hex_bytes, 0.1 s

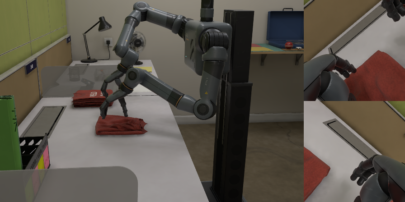R -205 489 1722, 4 100 1, -99 4 -9, 50, tips 16 14 124, 27 80 125, 6 80 125, -16 80 121. L -175 532 1540, 2 100 4, 100 -2 -2, 87, tips 17 3 125, 28 -100 125, 6 -101 125, -17 -99 121. Base. Camera 1364, 0 29 96, 100 0 0

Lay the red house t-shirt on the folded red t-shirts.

87683A80A81E7F77FF7B08008008008008008008008008008008008007BE7BA7C77D481B84321D8007E78028008008008008247FC802823800800800800
